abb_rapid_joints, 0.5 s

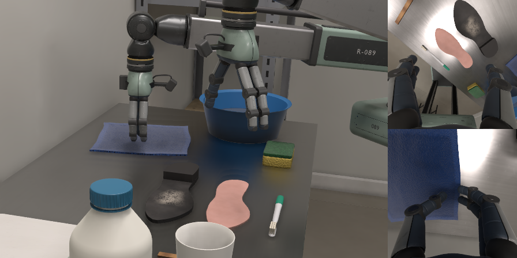R joints 24 94 261 0 -95 -82, 669 -447 50, -1 0 -100, 53 85 0, 20, tips 0 -19 145, 12 18 147, -12 18 147. L joints -24 106 274 0 -106 114, 659 -104 190, 0 0 -100, 0 -100 0, 126, tips 0 75 145, 12 -74 147, -12 -74 147. Torso joints 633. Camera 1251 701 462, -51 -81 -30, -85 52 4
T_ROB_R: MoveAbsJ [24.0,94.4,260.7,-0.1,-94.7,-82.3], vmax, fine, tool0;
T_ROB_R: g_MoveTo 19.9;
T_ROB_R: Set_thumb [0.0,-19.0,145.4];
T_ROB_R: Set_index [11.5,18.0,146.8];
T_ROB_R: Set_middle [-11.5,18.0,146.8];
T_ROB_L: MoveAbsJ [-24.2,106.1,274.2,0.0,-106.0,114.1], vmax, fine, tool0;
T_ROB_L: g_MoveTo 126.1;
T_ROB_L: Set_thumb [0.0,75.2,145.4];
T_ROB_L: Set_index [11.5,-74.1,146.5];
T_ROB_L: Set_middle [-11.5,-74.1,146.5];
Set_torso [632.8];

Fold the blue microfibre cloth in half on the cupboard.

T_ROB_R: MoveAbsJ [24.1,91.9,259.3,-0.1,-92.2,-82.3], vmax, fine, tool0;
T_ROB_R: g_MoveTo 20.6;
T_ROB_R: Set_thumb [0.0,-19.6,145.6];
T_ROB_R: Set_index [11.5,18.5,146.4];
T_ROB_R: Set_middle [-11.5,18.5,146.4];
